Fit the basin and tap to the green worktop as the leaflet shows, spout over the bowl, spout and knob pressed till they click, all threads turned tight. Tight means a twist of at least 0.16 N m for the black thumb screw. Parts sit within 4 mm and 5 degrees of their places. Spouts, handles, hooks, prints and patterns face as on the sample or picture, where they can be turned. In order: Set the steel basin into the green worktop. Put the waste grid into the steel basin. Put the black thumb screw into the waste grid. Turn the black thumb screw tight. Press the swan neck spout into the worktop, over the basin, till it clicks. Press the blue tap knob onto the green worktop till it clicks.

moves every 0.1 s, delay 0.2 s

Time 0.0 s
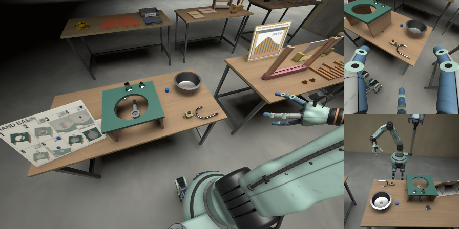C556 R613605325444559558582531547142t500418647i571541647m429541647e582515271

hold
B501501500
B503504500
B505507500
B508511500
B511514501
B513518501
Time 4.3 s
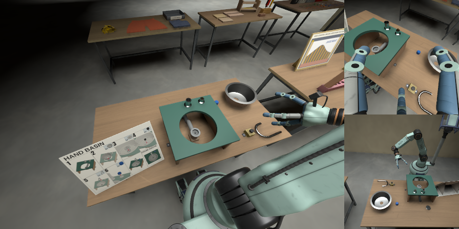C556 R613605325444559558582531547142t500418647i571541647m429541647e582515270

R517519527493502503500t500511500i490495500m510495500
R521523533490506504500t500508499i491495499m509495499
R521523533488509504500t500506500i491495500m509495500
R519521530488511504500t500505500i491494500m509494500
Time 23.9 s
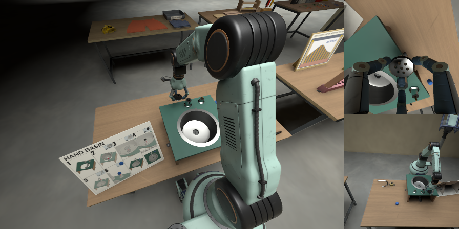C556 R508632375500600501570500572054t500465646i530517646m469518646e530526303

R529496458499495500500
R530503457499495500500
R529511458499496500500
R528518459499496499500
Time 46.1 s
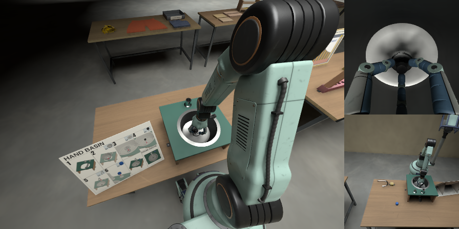C556 R537666333500600500481500402034t500475646i521513646m478513646e539523301

Rt500504500i496497500m503498500
Rt500504500i496498500
Rt500504500i496498500m503498500
Rt500499500i499500500m503498500
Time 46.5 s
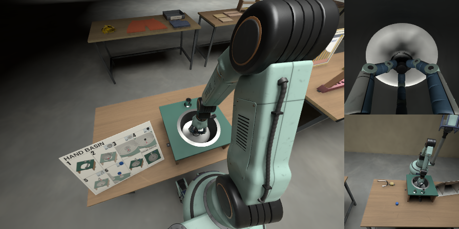C556 R537666333500600500481500402025t500480646i517510647m481511646e539523301

Rt500503498i495497497m504498498
Rt500512494i485491491m514492492
Rt500516493i481489489m518490490
R500500500500504500500
R500499500500523500500t500513494
R500499500500544499500
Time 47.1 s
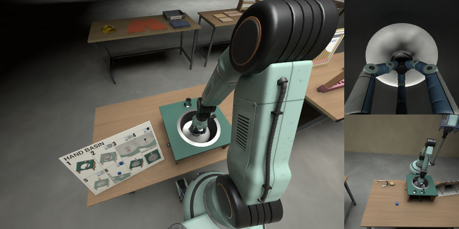C556 R537666333500600500480500402020t500483646i515508646m483510645e539523301

R500500500500553499500
R500500500500555499500t500515493i479489488m519488489
R500500500500554499500t500517491i476488485m521486487
R500500500500555500500t500519490i474486483m523485485
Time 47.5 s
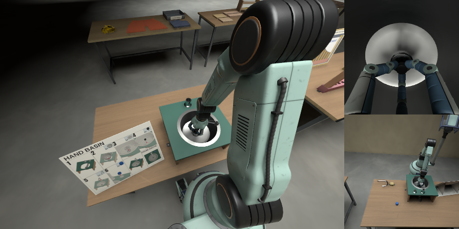C556 R537666332500600500425500434020t500483646i515508646m484510645e539523301

R500500501500555500500
R500500501500554499500
R500500501500555499500
R501500501500555499500
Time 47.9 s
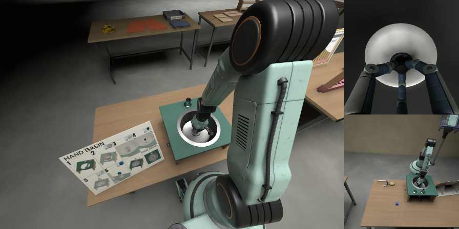C556 R537666332500600500401500511019t500484646i515508646m484510645e539523301

R501500501500555499500
R501500501500554500500i473488483m521484485
R501500501500555500500
R501500501500555499500
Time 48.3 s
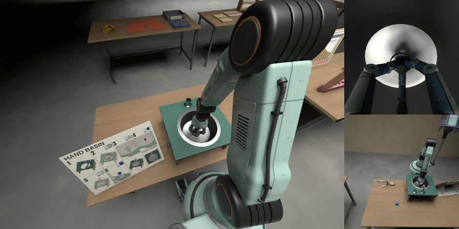C556 R537666332500600500441500581019t500483646i516507646m485511645e539523301

R501500501500555499500
R502500501500556499500
R502500501500556499500
R502500501500556499500
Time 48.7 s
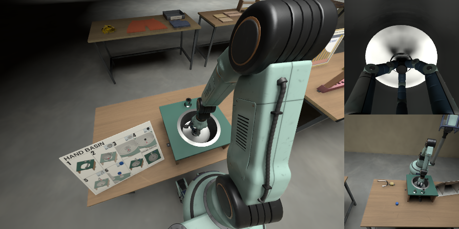C556 R537666332500600500520500598019t500483646i516507646m485510645e539523301

R502500500500555499500m520484486
R502500500500554499500
R502500500500555499500
R502500499500555499500
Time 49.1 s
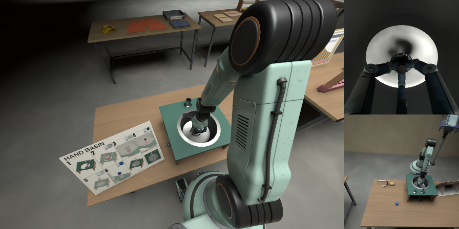C556 R537666333500600500586500551019t500483646i515507646m484509645e539523301

R502500499500555500500
R502500499500556500500
R501500499500556499500
R501500499499555499500
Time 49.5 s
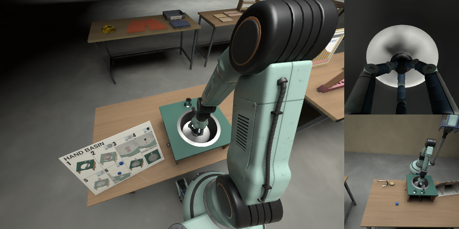C556 R537666333499600501595501470019t500483646i514507646m483509645e539523301

R501500499499555499500
R500500499500551499500
R500500499500532500500t501520489i475489484m523485485
hold
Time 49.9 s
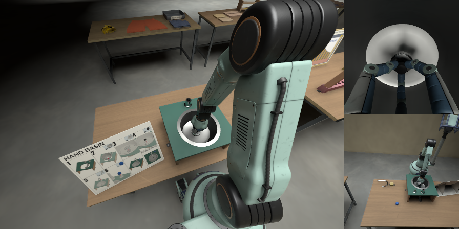C556 R537666333500600500542500409019t500483646i514508646m483508646e539523301

Rt500517490i478490486m520487487
Rt500514493i482492490m516490491
Rt500511495i485493492m513491493
Rt500504499i495498498m505497498
Rt500499500i501500500m499500500
Rt500497500i502502500m498501500
Rt500496500i504502500m496502500
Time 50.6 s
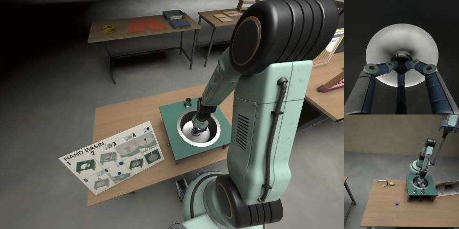C556 R537666333499600500525500403021t500482646i515508646m482509646e539523301

hold
Rm499501500
Rt500498500i503502500m500501500
Rt500498500i503502500m500501500
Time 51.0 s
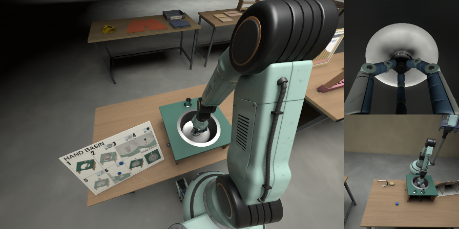C556 R537666332499600500525500403029t500477646i519511646m478511646e539523301

Rt500498500
R500500500500497500500m500501500
R500500500500477500500
R500500500500456500500
R500500500500448500500
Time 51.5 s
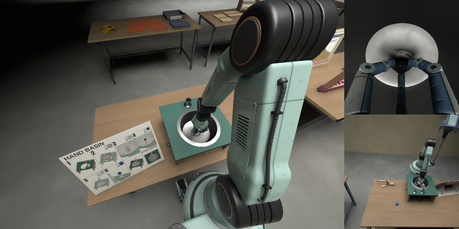C556 R537666332500600500532500405033t500475646i521512646m479512646e539523301

R500500500500445501500
R500500500500445501500
R500500500500444501500
R500500500500445501500
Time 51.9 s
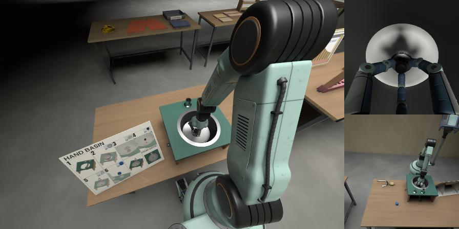C556 R537666332500600500590500456033t500475646i521512646m479512646e539523301

R500500500500445500500
R500500500500445500500
R500500500500445501500
R500500500500446501500
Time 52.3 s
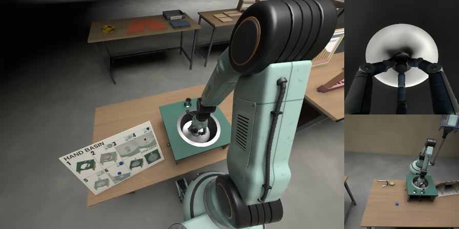C556 R537666332500600500593500538033t500475646i521512646m479512646e539523301

R500500500500445501500
R500500500500446501500
R500500500500445501500
R500500500500445500500
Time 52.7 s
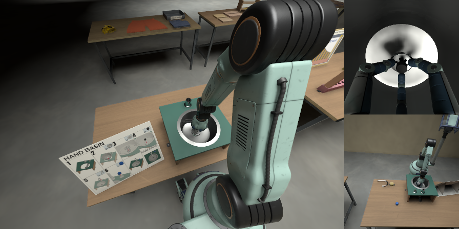C556 R537666332500600500535500594033t500475646i521512646m479512646e539523301

R500500500500445500500
R500500500500445501500
R500500500500446501500
R500500500500446500500
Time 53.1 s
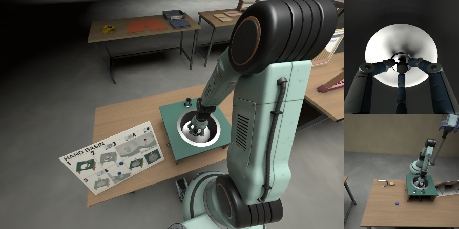C556 R537666332500600500454500589033t500475646i522512646m479512646e539523301

R500500500500445500500
R500500500500445501500
R500500500500445501500
R500500500500444501500
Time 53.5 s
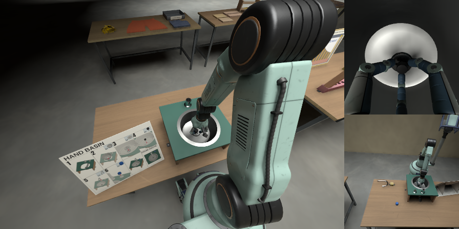C556 R537666332500600500403500526033t500475646i522512646m479512646e539523301

R500500500500445500500
R500500500500445500500
R500500500500445501500
R500500500500444501500
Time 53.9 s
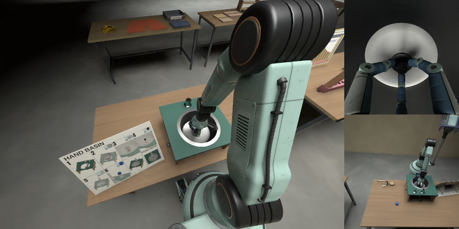C556 R537666332500600500416500446033t500475646i521512646m479512646e539523301

R500500500500448501500
R500500500500468500500
hold
hold
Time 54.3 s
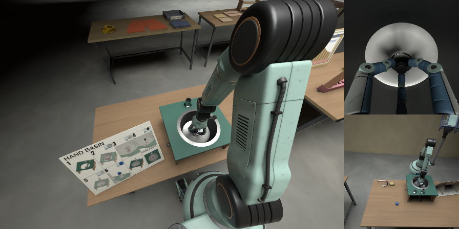C556 R537666332500600500478500403033t500475646i521512646m479512646e539523301

Rt500505500i496498500m503498500
hold
Ri496498500m503498500
Rt500505500i496498500m504498500
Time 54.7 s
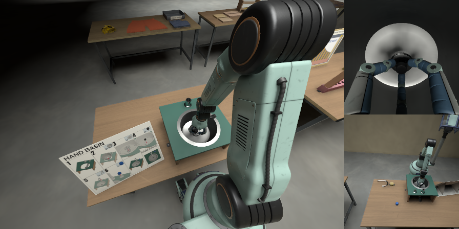C556 R537666332500600500481500402030t500478646i520512646m480511646e539523301

Ri496498500
Rt500499500i496498500m499500500
Rt500502499i499499499m501499499
Rt500510495i490494494m512493494
Rt500517492i483490489m520489489
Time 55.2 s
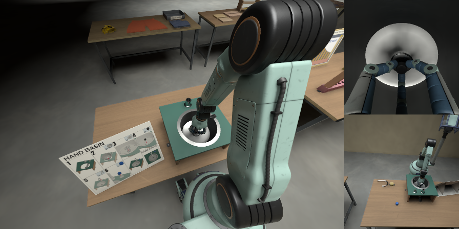C556 R537666332500600500481500402023t500480647i516509647m482511647e539523301

Ri482490489
R500500500500503500500i483490490m518489490
R500500500500522500500
R500499500500544500500
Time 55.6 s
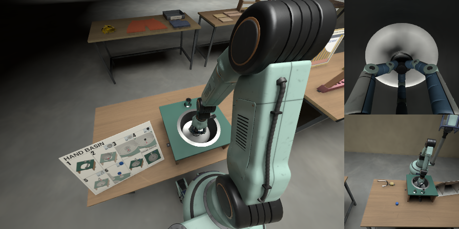C556 R537666332500600500480500402020t500483646i515508646m483510646e539523301

R500500500500553499500
R500500500500555499500t500516492i481490489m519488489
R500499500500554499500t500517491i479489487m521486487
R500500501500555499500t500519490i476487485m523484485
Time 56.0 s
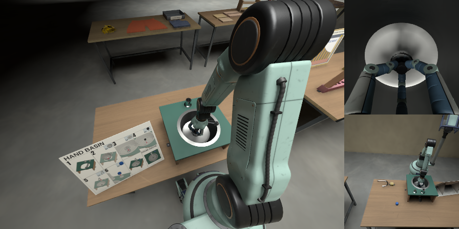C556 R537666332500600500425500433020t500483646i515508646m484510646e539523301

R500500501500555500500t500520489i475487483m524484483
R501499501500555500500i475487484m524484484
R501500501500555499500
R500500501500555499500
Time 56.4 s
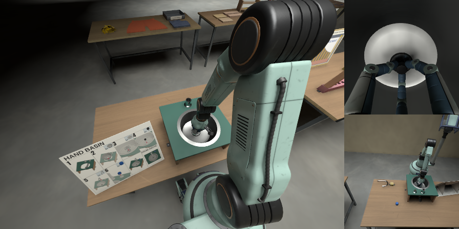C556 R537666332500600500401500510019t500483646i515508646m484510646e539523301

R501500501500554499500
R501500501500554499500
R501500501500555499500
R502500501500555500500
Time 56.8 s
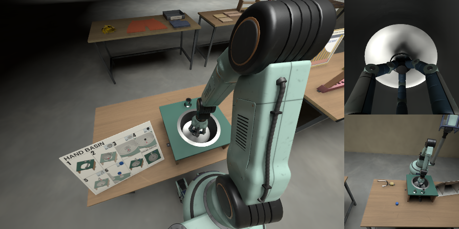C556 R537666332500600500440500580019t500484646i515508646m485511646e539523301

R502500501500556500500i474488483m523483484
R502500501500555499500
R502500501500554499500
R502500500500554499500
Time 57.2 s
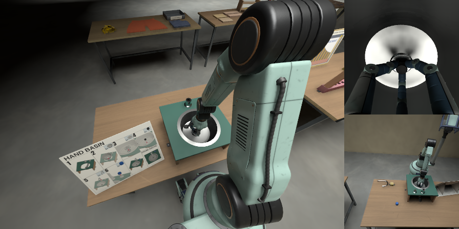C556 R537666332500600500520500598019t500483646i516508646m485510646e539523301

R502500500500555499500
R502500500500554500500
R502500500500555500500i474489484m522483484
R502500499500555499500
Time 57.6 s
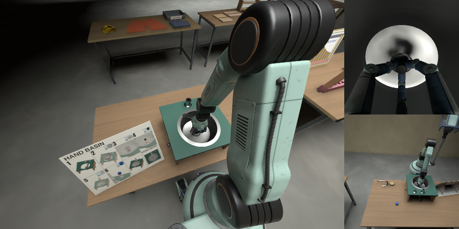C556 R537666333500600500585500552019t500483646i515507645m484509646e539523301

R502500499500555499500
R501500499500555499500
R501500499499554499500
R501500499499554500500
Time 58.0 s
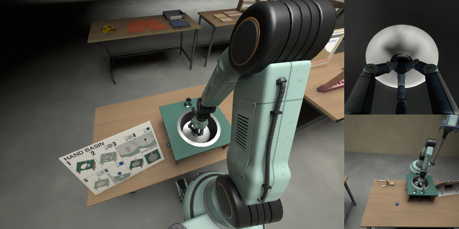C556 R537666333500600501596500471019t500482646i514508645m484508646e539523301

R501500499500556500500
R500500499500552499500
R500500499500531499500t500521489i477489485m525485484
hold
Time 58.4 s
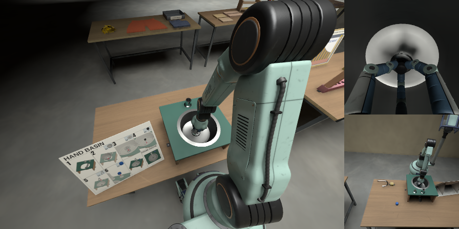C556 R537666333499600500544501410019t500482646i514508645m483508646e539523301

R500500500500502500500
hold
hold
Rt500516492i482491490m519488489
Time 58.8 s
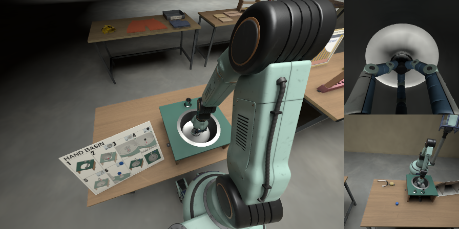C556 R537666333500600501527501404019t500483646i514508645m483509646e539523301

Rt500506498i494497497m507496497
Rt500499500i501500500m499500500
Rt500497500i503501500m498501500
Rt500495500i504502500m496502500
Rt500494500i505503500m496503500
Ri505503501m497503500
Rt500498500m499502500
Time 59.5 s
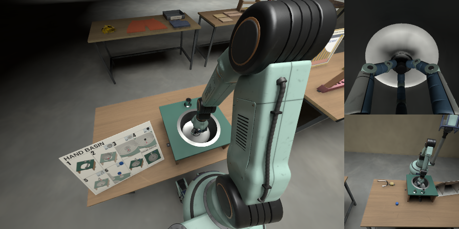C556 R537666333500600500527501404027t500478646i517510646m480510646e539523301

R500500500500496500500
R500500500500477500500
R500500500500456500500
R500500500500447500500
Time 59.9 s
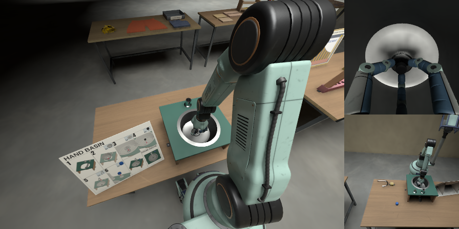C556 R537666333500600500533501406034t500475646i521512646m478513646e539523301

R500500500500445501500
R500500500500445501500
R500500500500445501500
R500500500500446500500
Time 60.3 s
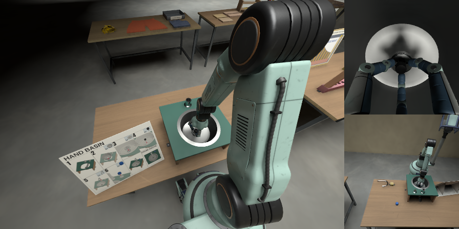C556 R537666333500600500591500458034t500475646i521512646m478513646e539523301

R500500500500445500500
R500500500500445501500
R500500500500446501500
R500500500500445501500
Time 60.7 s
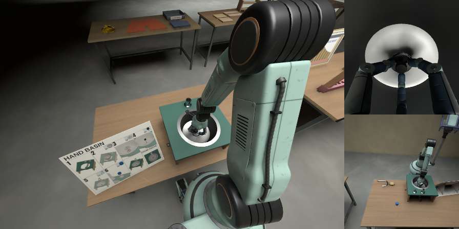C556 R537666332500600500592500539034t500475646i521512646m478513646e539523301

R500500500500445500500
R500500500500446500500
R500500500500446501500
R500500500500445501500
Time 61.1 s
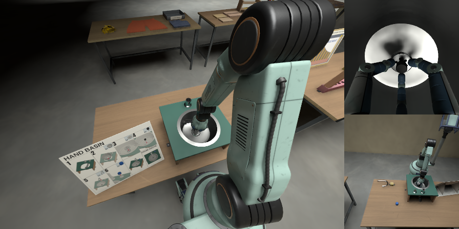C556 R537666332500600500533500595034t500475646i521512646m478513646e539523301

R500500500500446500500
R500500500500445500500
R500500500500444501500
R500500500500446501500
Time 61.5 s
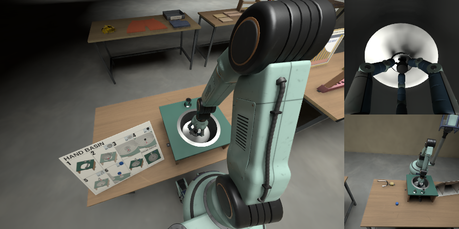C556 R537666332500600500452500588034t500475646i521512646m478513646e539523301

R500500500500446500500
R500500500500444500500
R500500500500446501500
R500500500500446501500
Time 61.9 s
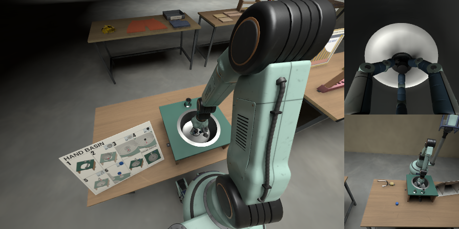C556 R537666332500600500403500523034t500475646i521512646m478513646e539523301

R500500500500444500500
R500500500500445500500
R500500500500445501500
R500500500500446501500
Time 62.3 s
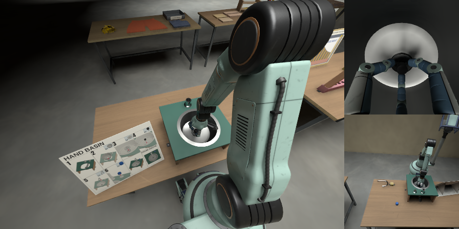C556 R537666332500600500418500443034t500475646i521512646m478513646e539523301

R500500500500450501500
R500500500501468500500
R500500500501488500500
hold
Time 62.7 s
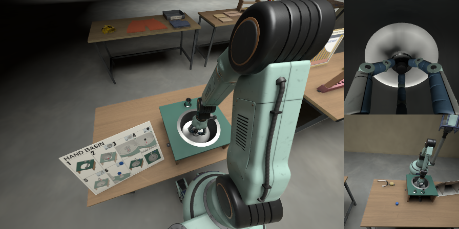C556 R537666332500600500479500402034t500475646i521512646m478513646e539523301

hold
Rt500505500i496498500m504498500
hold
Rt500505500i496497500m504498500
Rt500505500i496497500m504498500
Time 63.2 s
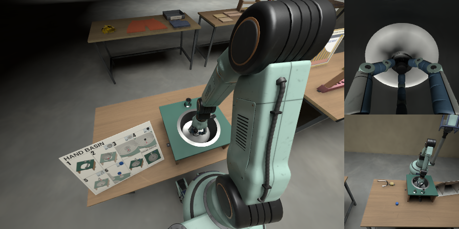C556 R537666332500600501483500401033t500476646i521512647m478512646e539523301

Rt500505500i496497500m504498500
Rt500499500i496498500m499500500
Rt500504498i495497498m505496498
Rt500513493i485492491m515491491
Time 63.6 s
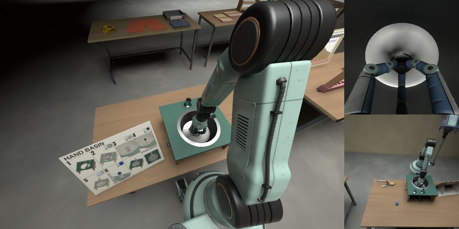C556 R537666333500600501483501401023t500481647i516509647m482511647e539523301

Rt500517492i481489488m520488489
Ri482490489m519489489
R500499500500504500500t500515493
R500499500500523500500
R500499500500544500500
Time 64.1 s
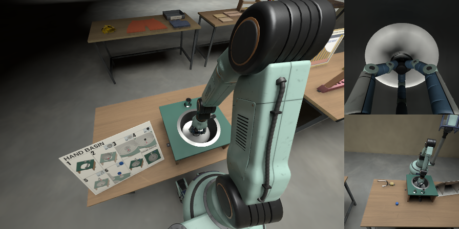C556 R537667332500600500483500401020t500483646i515508646m483510646e539523301

R500499500500554499500
R500500500499554499500t500516492i480489487m520487488
R500500501500555500500t500518491i478487485m522485486
R500499501500555500500t500520489i475486483m525484483
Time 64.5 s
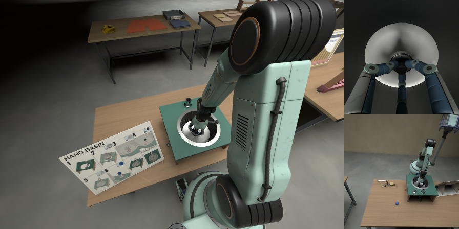C556 R537667332500600501434500425020t500483646i515508646m484511646e539523301

R500499501500556499500
R500500501500555499500
R501499501500554500500m523483484
R501499501500555500500
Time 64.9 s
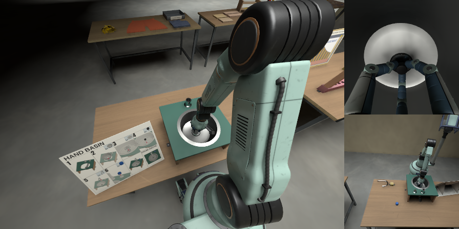C556 R537667332500600500400500499019t500483646i515508646m484511646e539523301

R501500501500556499500
R501499501500555499500
R501499501500556499500
R502500501500555500500
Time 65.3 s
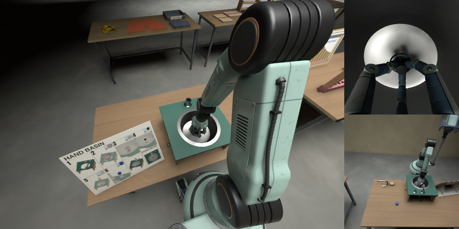C556 R537667332500600500431500573019t500483646i515508646m485511646e539523301

R502500501500554500500
R502499501500556499500
R502500500500555499500
R502500500500555499500i473488482m521483485
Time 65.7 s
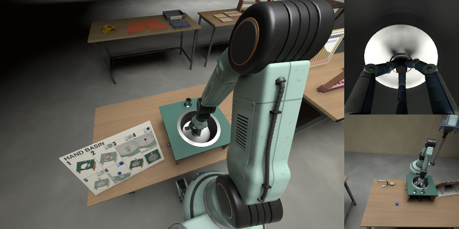C556 R537667332499600500509500600019t500483646i516507646m485510646e539523302

R502499500500555499500
R502500500500556499500
R502500499500556500500
R501499499500554500500
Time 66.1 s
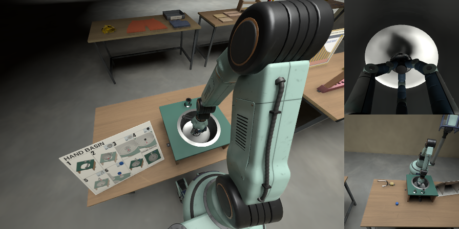C556 R537667333500600500579500561019t500482646i515507646m485509646e539523301

R501500499500554499500
R501500499499555499500
R501500499499555499500
R501500499500555499500
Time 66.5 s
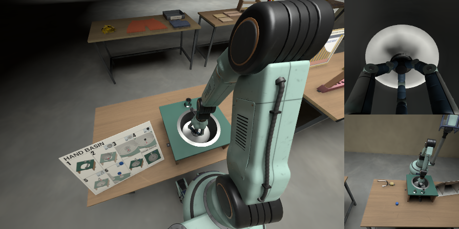C556 R537667333500600501598500481019t500482646i515508646m484509646e539523301

R500500499500554499500i475487483m523484484
R500500499500550499500
R500500500500531500500
R500500500500512500500
